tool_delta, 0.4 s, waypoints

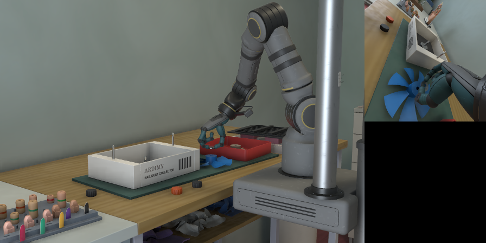R 89 331 1543, -3 100 -1, -98 -3 -22, 9, tips 15 24 91, 16 53 92, 6 38 52. Base. Camera 385, 0 15 99, 100 1 0

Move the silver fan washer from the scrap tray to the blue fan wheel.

R500500506500500500491t501509496i501492496m500500501
